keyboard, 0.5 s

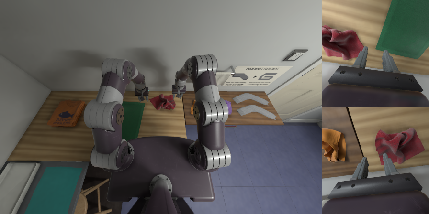R 130 708 500, 1 100 0, -100 1 0, 44. L -136 713 477, 0 100 -1, -100 0 0, 44. Base. Head 0 60. Camera 1650, 0 87 50, 100 0 0

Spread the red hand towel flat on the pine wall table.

R> a7 f2 w4 e1 L> d1 f1 w4
